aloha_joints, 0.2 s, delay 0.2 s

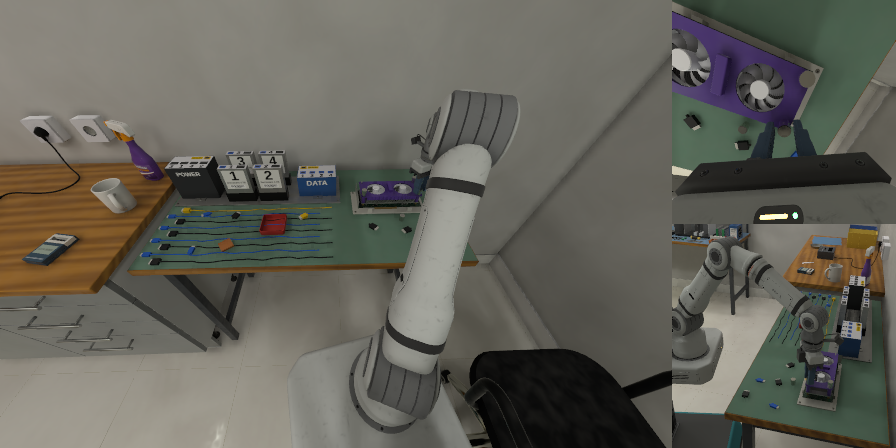R joints 33 32 85 0 63 133, 559 -321 93, 1 0 -100, 25 -97 0, 26. Torso joints 408. Camera 2 131 590, 67 -17 -72, -24 -97 0
[0.573, 0.558, 1.477, 0.003, 1.099, 2.317, 0.24, 0.408]

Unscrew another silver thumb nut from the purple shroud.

[0.573, 0.559, 1.474, 0.003, 1.104, 1.921, 0.00, 0.408]
